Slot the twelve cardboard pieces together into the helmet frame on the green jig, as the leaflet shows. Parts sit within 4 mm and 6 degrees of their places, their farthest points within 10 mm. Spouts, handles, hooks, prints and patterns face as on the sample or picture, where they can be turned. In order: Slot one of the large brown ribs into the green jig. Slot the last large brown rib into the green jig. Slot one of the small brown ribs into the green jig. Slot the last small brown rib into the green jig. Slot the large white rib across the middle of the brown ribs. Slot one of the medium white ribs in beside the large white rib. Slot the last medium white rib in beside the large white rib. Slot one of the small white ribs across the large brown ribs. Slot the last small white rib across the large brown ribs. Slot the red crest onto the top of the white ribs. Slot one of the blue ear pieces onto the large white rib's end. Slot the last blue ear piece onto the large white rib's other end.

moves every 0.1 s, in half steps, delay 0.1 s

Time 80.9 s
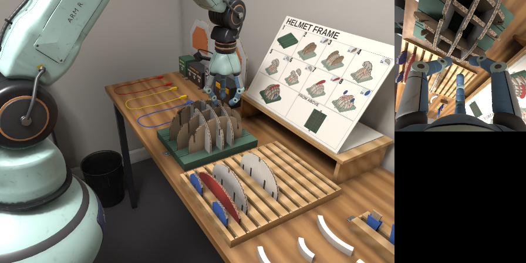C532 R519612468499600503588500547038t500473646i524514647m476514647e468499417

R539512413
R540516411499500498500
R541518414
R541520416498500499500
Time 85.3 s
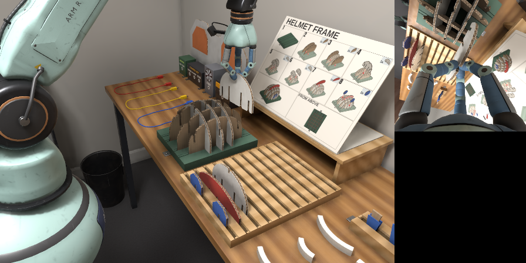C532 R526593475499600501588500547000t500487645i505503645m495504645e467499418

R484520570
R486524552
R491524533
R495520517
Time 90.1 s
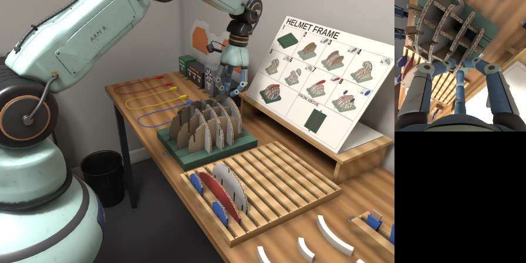C532 R521613490480598493586521546020t500482647i516509647m484509646e477522435

R499520498
R498526499499500502500i501501500
R498532499
R501532498
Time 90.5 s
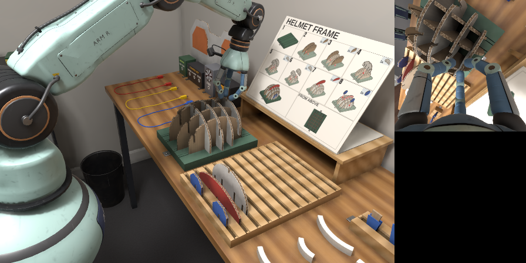C532 R520617490477597492585524547020t500482647i515509646m484509646e479527436

R501526498
R501522498
R501516498
Ri500502501
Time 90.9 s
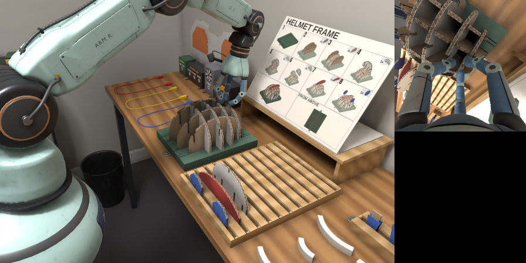C532 R521621490477597492585524547020t500482647i517508646m484509646e479529437

R499508498
hold
Rm499501501
R499500498t500491500i508508501m491506501
R499486498498500499500i509509501m489507501
R500474494i510509501m491505500
R500468485501500498500i503501500m497501500
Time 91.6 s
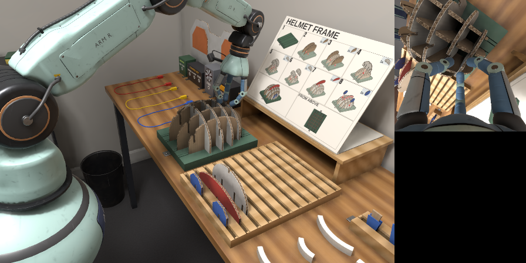C532 R520620490477597492585524547033t500476647i521514647m479513647e479528437

R499474463503500497500i500498500m501499500
R497482433503500495500
R497490410504500493500
R497496400502500492500i499499500
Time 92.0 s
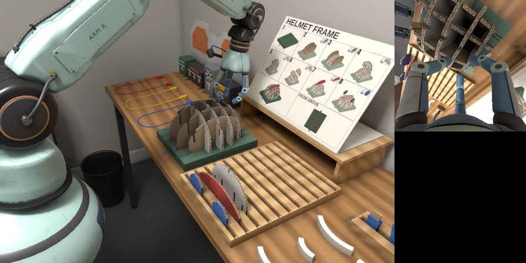C532 R520615482480598493586521547039t500473647i525515647m476514647e477518431

R497502394502500492500
R497506394502500492500
R497506394503500490500
R497508394503500490500
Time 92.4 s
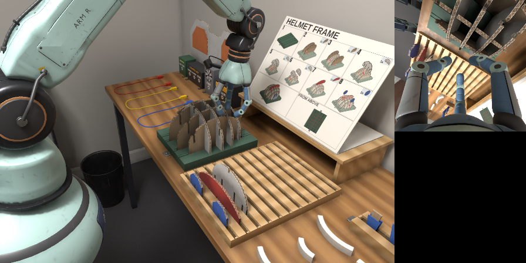C532 R520615459486599496587514547038t500473647i524514647m477513647e473503418

R497510394502500492500
R496514396502500492500
R496516398502500492500
R496520398502500492500
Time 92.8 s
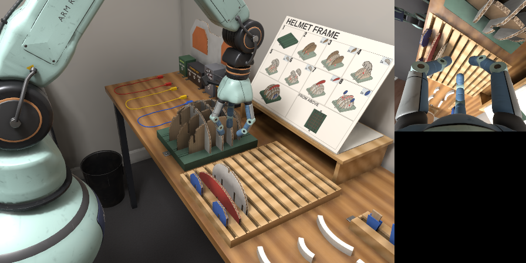C532 R519618436493600499588507547038t500473647i524514647m477513647e470495406

R496522412502500492500
R497522431502500494500
R498520452501500496500
R498522468
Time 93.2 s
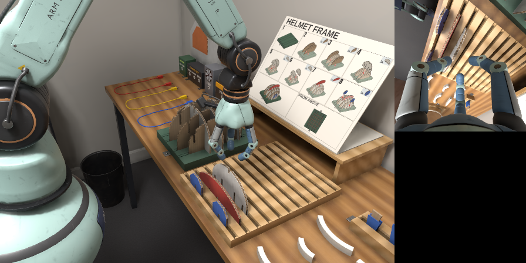C532 R519623415499600501588500547038t500473647i524514647m477513647e469492397

R498516483
R499508496500500500500
R500502500
hold
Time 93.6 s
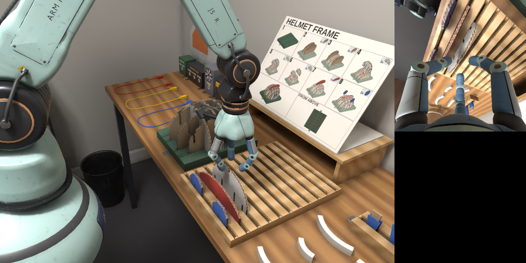C532 R519626412500600501588500547038t500473647i524514647m477513647e471493396

hold
R500512500t500505500i495497500m505497500
R501524498
R501526498t500505500i495497500m505497500
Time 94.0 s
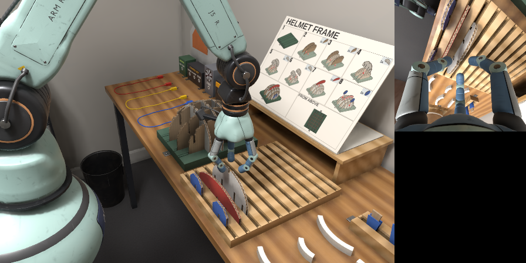C532 R519627412500600501588500547034t500475647i522513647m478512647e471493396

R500522500t500505500i495497500m505497500
R500518500t500505500i495497500m505497500
R502512501t500505500i495497500m505497500
Rt500505500i495497500m505497500
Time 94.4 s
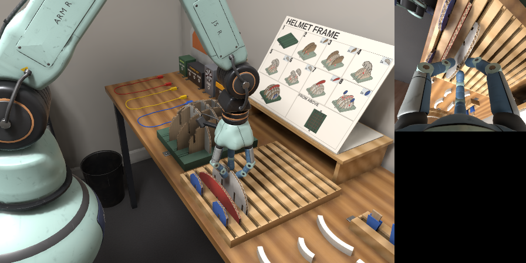C532 R519632411500600501588500547021t500481647i516509647m484509647e475496397

Rt500505500i495497500m505497500
Rt500505500i495497500m505497500
Rt500505499i494497499m506497499
Rt500501499i494496499m506497499
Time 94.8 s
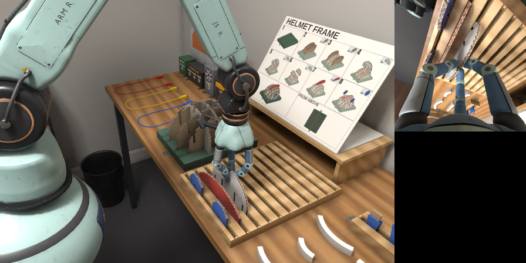C532 R519632411500600501588500547010t500486647i511507648m489506647e475496397

R498498499i494496499m501499499
R498486499i495496499
R500470500t500512495i489493492m512492492
R499452502t500521489i477486481m524486482
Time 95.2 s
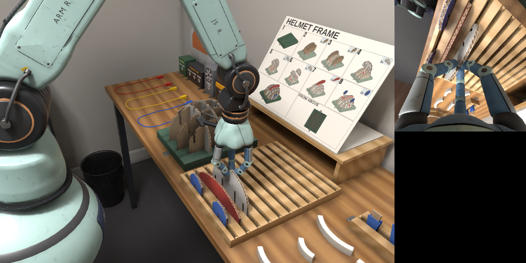C532 R519630411500600501588500547006t500485647i506505648m491505647e474495397

R498440508t500528482i470482470m532481472
R490428524498500499500i471482472
R479422542t500526483
R470426560
